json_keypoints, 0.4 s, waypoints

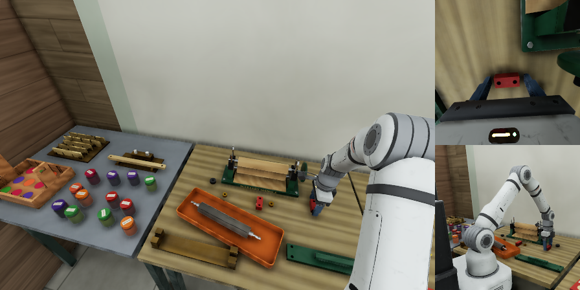R 606 43 20, 0 0 -100, 98 21 0, 72. Camera 1 188 728, 69 34 -63, 44 -90 0
{"arm": {"points": [606.9, 42.9, 139.9, 561.4, 33.5, 20.1, 651.4, 53.0, 19.7]}}

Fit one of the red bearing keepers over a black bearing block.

{"arm": {"points": [606.8, 42.7, 140.2, 576.4, 36.6, 20.3, 636.1, 49.6, 20.1]}}
